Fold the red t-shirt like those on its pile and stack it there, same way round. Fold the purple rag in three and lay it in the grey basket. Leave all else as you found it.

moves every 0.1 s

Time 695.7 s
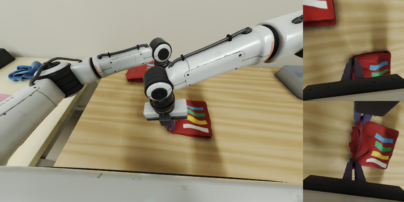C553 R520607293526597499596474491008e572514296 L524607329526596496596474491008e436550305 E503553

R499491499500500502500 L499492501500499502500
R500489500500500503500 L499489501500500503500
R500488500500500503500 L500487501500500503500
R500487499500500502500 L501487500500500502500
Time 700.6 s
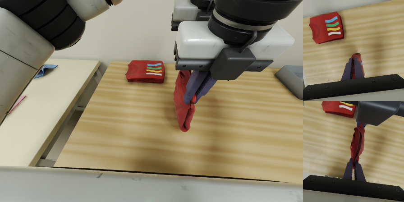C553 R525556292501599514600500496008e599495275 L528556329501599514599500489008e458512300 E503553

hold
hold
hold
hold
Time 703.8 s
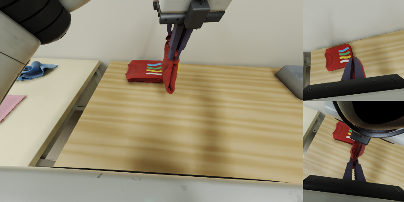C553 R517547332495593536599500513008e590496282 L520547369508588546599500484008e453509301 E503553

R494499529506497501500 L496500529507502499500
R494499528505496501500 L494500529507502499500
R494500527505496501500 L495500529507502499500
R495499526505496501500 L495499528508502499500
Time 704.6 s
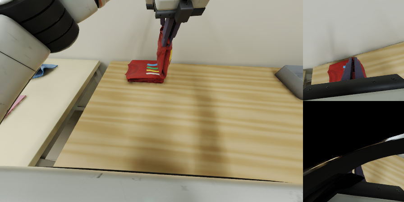C553 R513547356490588547598500522008e584500287 L516546393514578561598500478008e454514302 E503553

R496500523504497501500 L497501525505502498500
R496500522504497501500 L498502524506502498500
R496500521504497502500 L497502523506502499500
R496500519504496502500 L498501521506502499500
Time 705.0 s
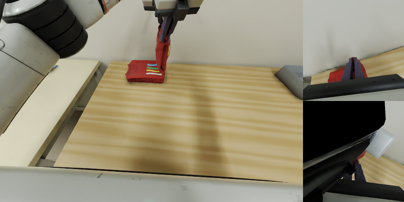C553 R512548366487585551597500525008e582504289 L515547403517573566597500475008e457517302 E503553

R497500517504496501500 L499501519506502499500
R497500513503497501500 L500502516506502499500
R498501510503497501500 L500502513506501499500
R499501507503497501500 L500502510505501499500
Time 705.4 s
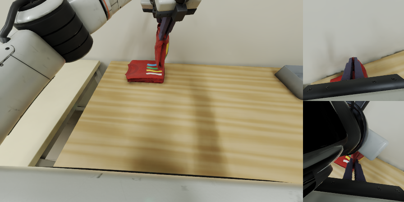C553 R512549373483583554596500530008e581506291 L514548409520568571596500473008e457519303 E503553

R499500504 L501502507503502499500
R499499500501499501500 L501501504502501499500
R498499498
hold
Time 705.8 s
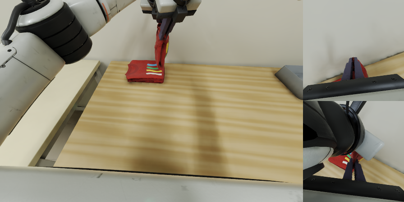C553 R512549375482582555595500531008e581507291 L514548411521566572596500472008e456520303 E503553

hold
L500501501
hold
R501501495 L503503497
R504504493 L506506493500500500500
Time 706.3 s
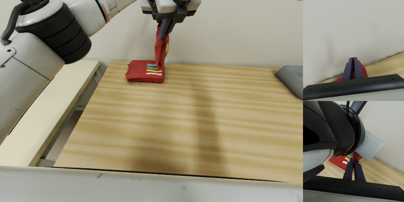C553 R512549374482582555595500531008e582507291 L515549410521566572596500472008e456520303 E503553

R505507492 L507509492e494499502
R504508493 L506510493
R503508494e506499498 L504510495500500500500
R502509495499499500500 L502511496499500500500
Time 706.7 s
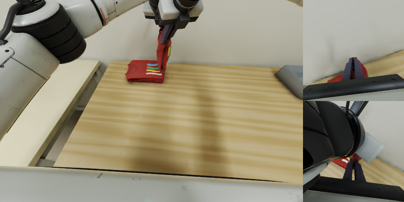C553 R514553372482582555595500531008e586508290 L517552407521566572596500472008e453521304 E503553

R500510496 L501511497
R498512497500500500500 L499512499499500500500
R497512498 L498513500
R496512498 L497513500499500501500
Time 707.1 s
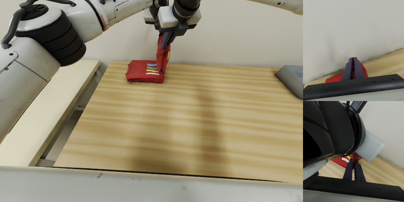C553 R514558372482582555595500531008e586510290 L517557407521567571596500472008e451523305 E503553

R493511498500500500500 L495512500499499501500
R489509499 L491511500499499500500
R486508499499500500500 L486510501499499500500
R483508500 L484510502499499500500
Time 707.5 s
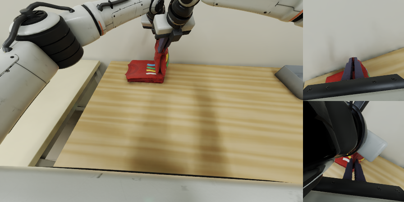C553 R510562372483582554595500530008e583512292 L513562407520568570596500473008e448525305 E503553

R482510500 L484511501499499500500
R481511499 L483512501499499500500
R481512499 L482513501499498501500
R480512500499499500500e483502505 L481514501
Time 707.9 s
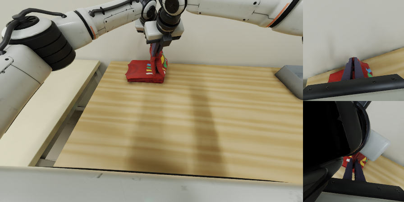C553 R503567372483583554595500530008e577514295 L505567408518570570597500475008e442527306 E503553

R480513500 L482515501498499500500
R481514500 L482515501498499500500
R482515500500500500500 L483515501498498500500
R482515500 L484516501498498501500
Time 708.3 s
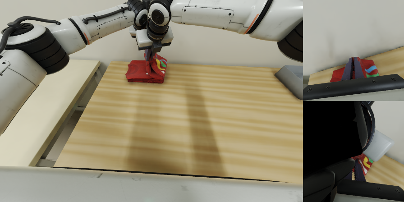C553 R495574373484583553595500530008e569516297 L498573408516571568597500477008e436530307 E503553

R482516499499500500500 L484517501498498501500
R484516500 L485517502
R485515500 L486516502498499500500
R485515500 L486516501498499500500
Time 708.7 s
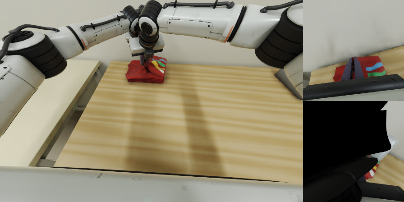C553 R488581374484584552595500530008e562520298 L491581409514574566598500479008e433533306 E503553

R485515500499500501500 L487514501499499500500
R486515500 L488514501499499500500
R486514500500500500500 L488515502499499500500
R487514499e484505501 L489515502499498501500
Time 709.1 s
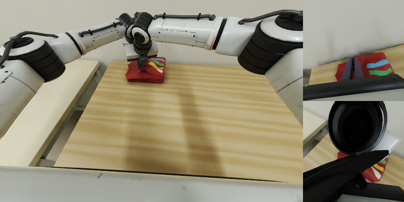C553 R482587374484584551596500529008e556524299 L485587409513575565598500481008e430536306 E503553

R487514499500500500500e486505500 L488514501499498501500
R489513500e488506500 L490514501499499500500
R492508499499500500500 L493509501
R497503499
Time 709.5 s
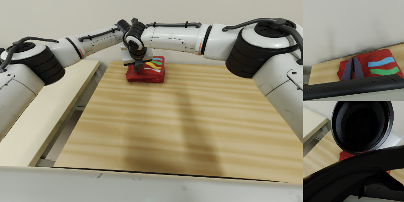C553 R478592374485585551596500529008e551526299 L481592410512576564598500483008e429538306 E503553

hold
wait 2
R499500499
hold
L500501501
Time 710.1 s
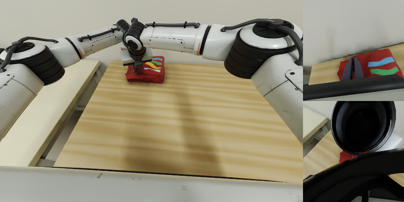C553 R478592374485585550596500529008e550526299 L481592410512576564598500482008e428538306 E503553

R498501499 L499502500
R497503498 L498504499
R496504497 L496505499
R496504497500500500510 L496505500499500500510
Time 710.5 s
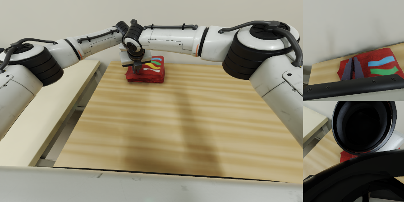C553 R477594374485585550596500529008e550527299 L480593409512576564598500482008e427539306 E503553

R496502498 L496503500
R496501498500499500520 L496502501500500501520
R496500499 L495501501
R495500499501500500512 L495500501500500500512
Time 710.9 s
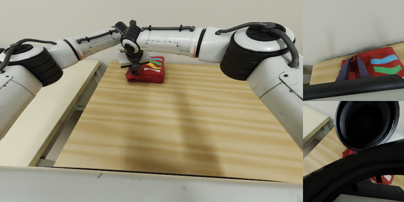C553 R475594373485585550596500529038e548527299 L478594409511577563598500482038e427539306 E503553

R495500499 L494500501
R494500498500500500512 L494500501500500500512
R494500498 L494500501e496497499
R494500498500500500512 L493500501500500500512e495495499
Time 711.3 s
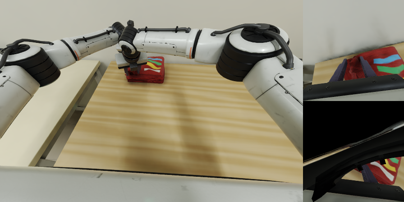C553 R472594372485585551596500529062e546528298 L475594410511577563598500482062e425539305 E503553

R494500498 L493500501e496499499
R493500498 L494500501e496500499
L495499501e498500500
Le499500500
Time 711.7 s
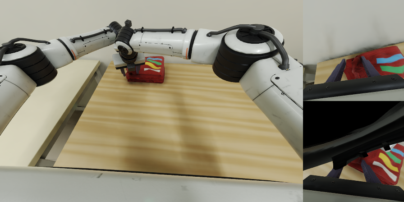C553 R470594371485585551596500529064e544528298 L473594410511577563598500482064e424539305 E503553

hold
hold
hold
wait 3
L501500499
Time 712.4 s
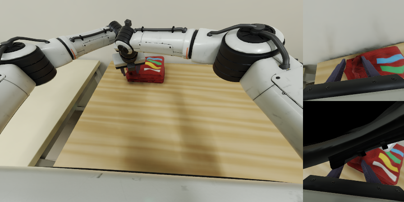C553 R470594371485585551596500529064e544528298 L473594410511577563598500482064e423538305 E503553

hold
L500500500
hold
hold
R501491496 L501491497
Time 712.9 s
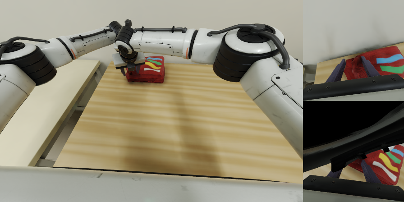C553 R470594371485585551596500529064e544528298 L473594410511577563598500482064e423538305 E503553

R503481492499501500500 L501482494499500500500
R504477491 L500478492
R504479492498501500500 L501479493499500500500
R503480492 L501479493498500500500
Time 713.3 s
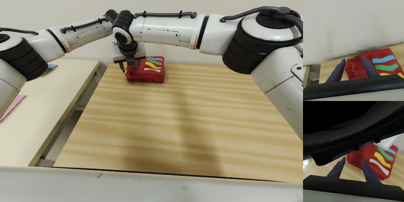C553 R472584367485586549596500528064e547522298 L474584407511577562598500482064e421533305 E503553

R503479491e506483498 L501479493
R504479491499500499500e504485498 L501479493499500500500
R504480492e503487498 L501481493499500500500
R502489495 L500488496
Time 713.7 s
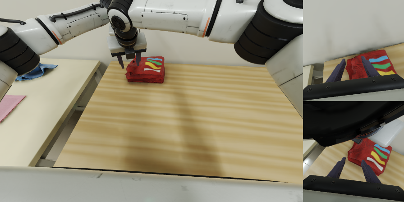C553 R473575364486586549596500528064e549516297 L474576404511578561598500482064e420529304 E503553

R501496499499501500500
R500500500
hold
R501501502500500500487 L502501500500500500487
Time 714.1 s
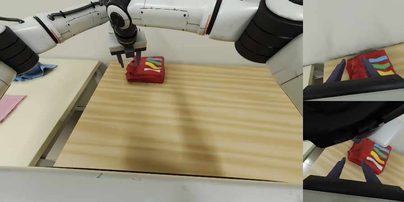C553 R473575364487587548596500527064e549516297 L474575404511579561598500482064e420528304 E503553

R507507511 L509506504
R514513521501501500475 L516512507500500500475
R516516524501502500500 L519515508
R514515521501502501487 L518516508500500501487
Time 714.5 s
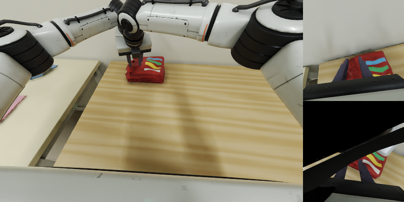C553 R479581372487586549597500525029e550520298 L481580406511579561598500482029e426531306 E503553

R511516517501502500500 L515516506
R510517515501502500487 L512516505500500500487
R506517510 L508517504
R504517507501501500500 L505517503
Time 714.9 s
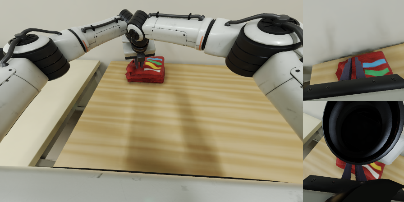C553 R483588378488586550597500523013e550525299 L486588409511579560598500482013e434534307 E503553

R502518503 L502518501
R500520500500501500500 L500518500
R500520500e498506500 L500520500
R499519500500500500508 L500520500500500500508
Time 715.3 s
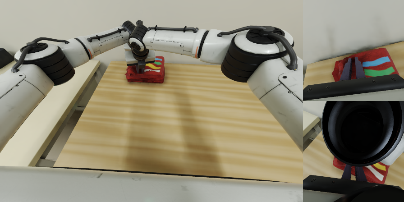C553 R483597378489586550598500522013e550529299 L486596409511579561598500482013e435539307 E503553

R498511500 L498512500
R496505499500500500517 L496506500500500500516
R495502499 L495503501
R495502499499500500509 L495502501500500500510
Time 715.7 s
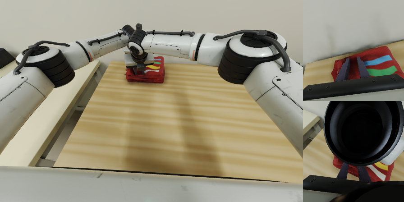C553 R481598378489586551598500522038e548530299 L484598409511579561598500482038e434540307 E503553

R495501498 L494501501
R495501498500500500508 L494501501499500500508
R495501499 L495502501
R495501499500500500509 L495502501500500500509
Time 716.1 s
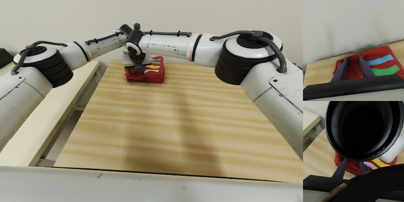C553 R479598377489586551598500522054e547530299 L482598409511579561598500482054e433540306 E503553

R495501499 L494501501
R495501499500500500508 L494501501500499500508
R495501499 L495501501
R496501499499500500509 L495501501499500500509
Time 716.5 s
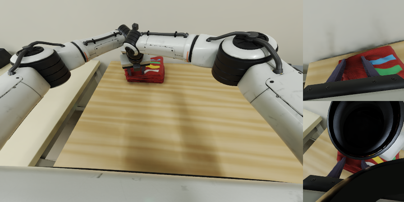C553 R477599377489585551598500522063e545531299 L480598410511578561599500483063e431540306 E503553

R495501499 L495501501
R495501500500500500508 L495501501500500501508
R495501499 L495501501
R496500499500500500508 L495501501500500500509
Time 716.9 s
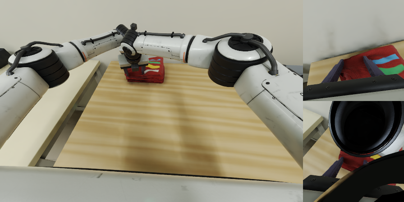C553 R475599376489586550598500522087e543531298 L478598410511579561598500483088e430541306 E503553

R496500499 L495501502
R495501500500500501509 L496500502500500500508
R495501499 L495500501
R496500499500500500500 L495500501
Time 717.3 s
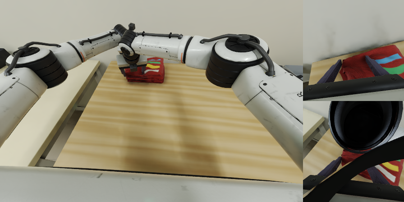C553 R473599376488586550598500522096e541531298 L476598410511579561598500483096e429541306 E503553

R497500499
R499499500500500500497 L500499500
R500491501500500500509 L500491500
R501481499 L500481499e497486500
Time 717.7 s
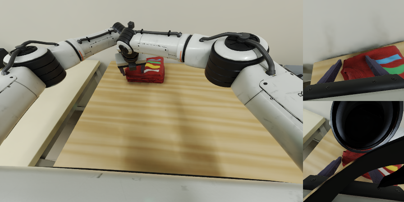C553 R473596376489586550597500522096e540531297 L475595410511579561598500483096e428540306 E503553

R504475492 L500474493
R508472486 L500472487
R509470486e519476500 L499471486
R507472489 L499472489
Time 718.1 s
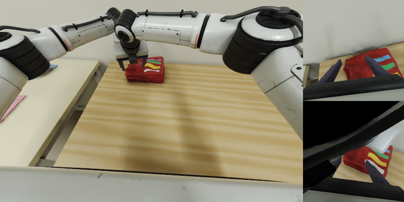C553 R476583371489585551597500522095e547523298 L475583405511579561598500483096e423533305 E503553

R504483494 L500483494
L500495498
hold
hold
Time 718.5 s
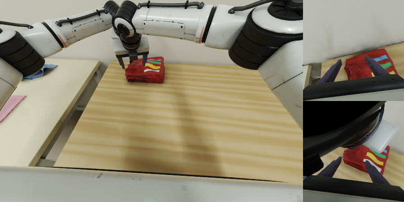C553 R476581370489586550598500522095e549520298 L475580404511579561598500483096e421531305 E503553

R508496492499501500494 L504501498500499500486
R517492485498502500487 L508502496499499500472
R522490483497503500500 L509503494499499500500
R522492482496503499491 L508504495499498500460
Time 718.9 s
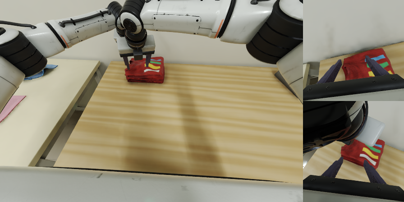C553 R483578363490587548598500519076e556517298 L478581403510579560599500484086e422531305 E503553

R522493481497503499500 L507506496499498500460
R524494480497503499494e523488496 L507506496499499500466
R525494480497503499500 L506507496500499500500
R525495479496503499496 L505508496500498500470
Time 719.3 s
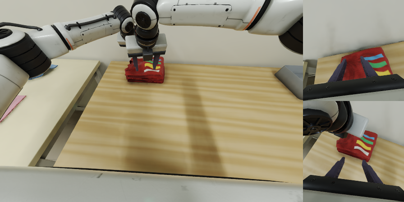C553 R494575354493589545599500515066e567512296 L481584401508580560599500487056e424531305 E503553

R527496477495503500500 L504509497
R531498475495503500497 L503510498499499500465
R535498472494504499500 L502511499499498500500
R537498470494504499496e534493487 L501511499
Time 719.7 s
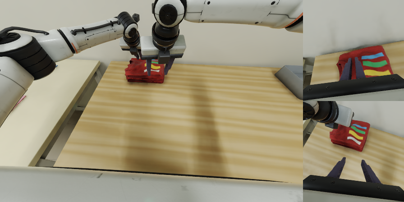C553 R506574344495592539599501510063e580510293 L482588400507580559599500489013e426533306 E503553

R540498468494503499500e537493484 L501513499
R542498466494503500496 L500516500499500500500
R543498466494504500500 L500520500
R543499466494504499496 L500521500500500500510
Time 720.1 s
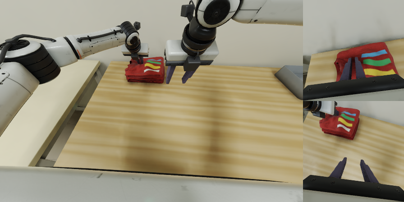C553 R526573328497595531600501504051e597509284 L482596400507581558599500489013e426537306 E503553

R541499466494503499500 L497514500
R539499468494503499497e533501473 L495505500500500500519
R537499471494504499500 L495501501
R534499473494504499496 L495501501500500500510
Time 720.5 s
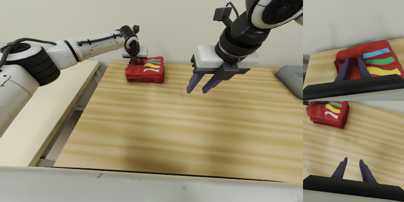C553 R543572314499597524600501499044e612510273 L480598400507581559599500489041e425538306 E503553

R529499477494503499500 L494501501
R523500481494503499496 L494501500500500500509
R516500487494504500500 L494501501
R510500492494503500500 L495501501500500500510
